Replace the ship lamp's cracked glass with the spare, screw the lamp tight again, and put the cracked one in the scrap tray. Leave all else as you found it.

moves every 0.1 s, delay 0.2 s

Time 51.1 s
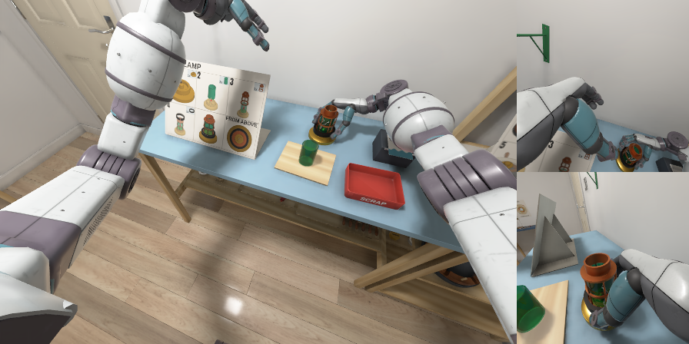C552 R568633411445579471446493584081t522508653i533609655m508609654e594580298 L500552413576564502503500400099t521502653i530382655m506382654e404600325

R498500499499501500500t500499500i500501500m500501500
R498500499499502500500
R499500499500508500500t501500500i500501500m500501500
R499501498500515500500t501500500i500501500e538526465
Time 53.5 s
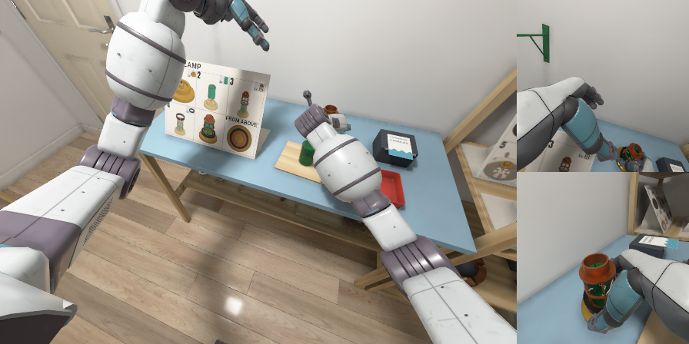C552 R567633410506578562600495497096t522499653i533616655m509616654e586622273 L500552413576564502503500400099t521502653i530382655m506382654e404600326

R496500501498524499500e462482527
R498501499498512499500
hold
hold
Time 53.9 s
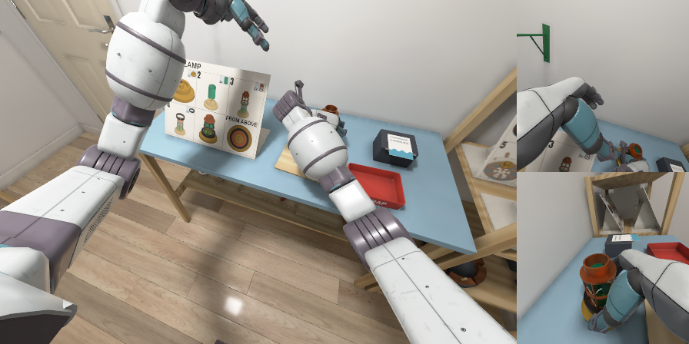C552 R567633410531578554590495456096t522499653i533616655m509616654e566615287 L500552413576564502503500400099t521502653i530382655m506382654e404600325

hold
Rt499503500i500499500m500499500
Rt499507500i500496500m500496500
R500501500t500507500i500492500m500492500
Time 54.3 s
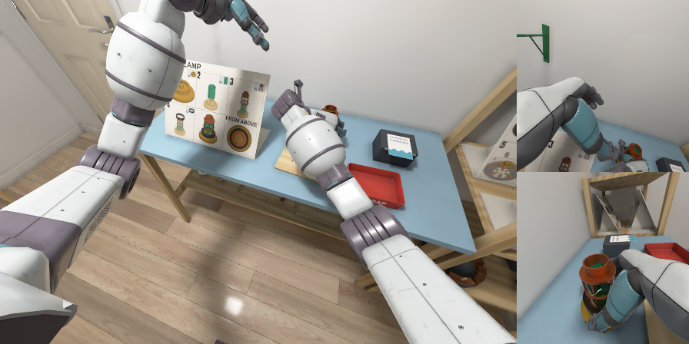C552 R567633410532579553589494456096t522499653i533616655m509616654e564615289 L500552413576564502503500400099t521502653i530382655m506382654e404600326

R500501499500499500500t500507500i500495500m500495500
R500500499500498500500t500501500i500495500m500495500
R501500499500496500500t500508501
R502501499500488500500t500523500i500490500m500490499
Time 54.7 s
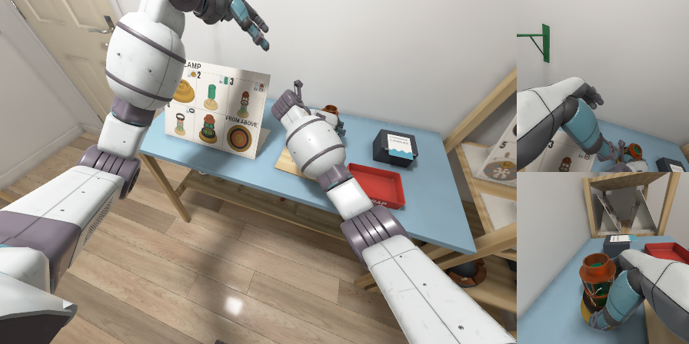C552 R566633410531579553590494456084t522505653i533610655m509610654e564615289 L500552413576564502503500400099t521502653i530382655m506382654e404600325

R503502499500479500500t501537497i499483500m499484498
R505503498500469500500t501539495i499482499m499482497e549517467
R506503498500461500500t501537495i499481499e561513460
R506503499500455500500t501535495i499482499e568507456
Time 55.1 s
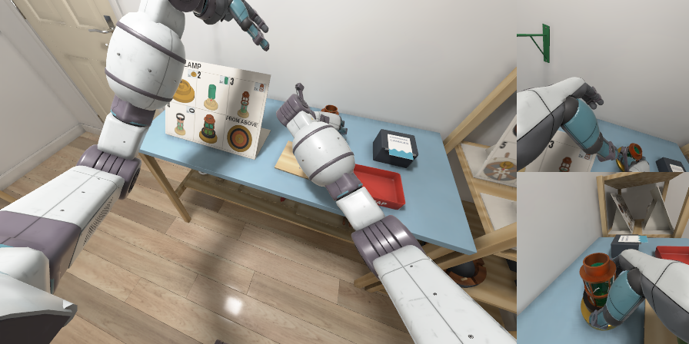C552 R567633410520579558597494475080t522508653i534609655m509609654e571618284 L500552413577564502503500400099t521502653i530382655m506382654e405600326

R506503500500453501500t500533496i499483500m500484498e568499457
R505503500500452501500t500531497i499484500m500485498e566490461
R504503501500453501500t499527498i499486500m500486498e562480469
R503503502500456501500t499525498m500487498e553473478
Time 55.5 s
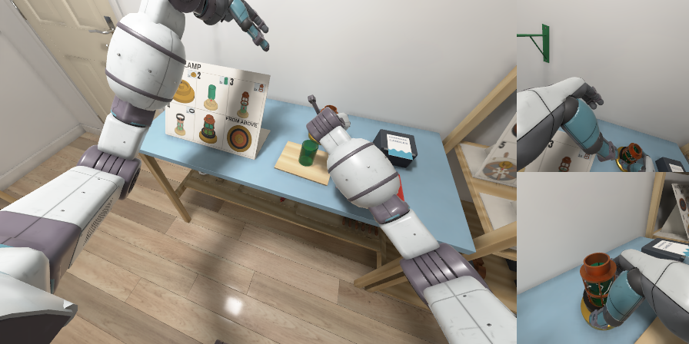C552 R567633411484579559594493534080t523508653i534609654m509609654e595621269 L500552413577564502503500400099t521502653i530382655m506382654e404600326

R502503502500459502500t499523499i498487500
R501503502500463502500t499522499m500487499
R500503502500468501500
R499503502500471501500t500523498i499485500m500485498
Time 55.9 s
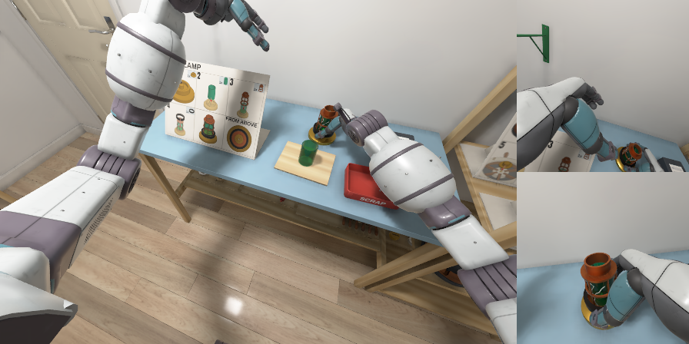C552 R568633411454579540559494581081t522509653i534610654m509610654e616611260 L500552413576564502503500400099t521502653i530382655m506382654e404600326

R499503502500472501500t500525498i499484500m500484498
R499503503500472501500t501526498i499483500
R499503503500473501500
R499502503500473501500
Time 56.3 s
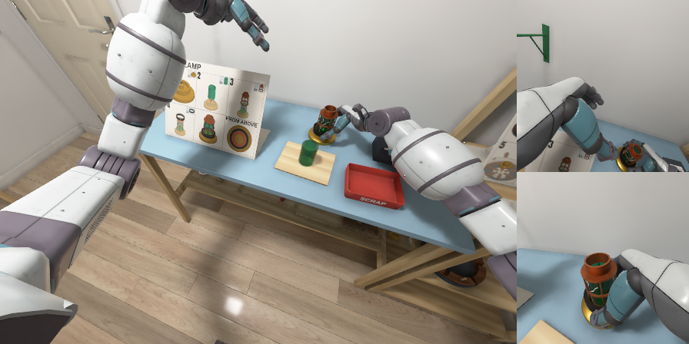C552 R568633411443579521527494596081t521510653i534610654m509611654e624599262 L500552413576564502503500400099t521502653i530382655m506382654e404600326

R498502504500471500500
R497501504500469500500
R497500504500469500500
R497500504500472500500
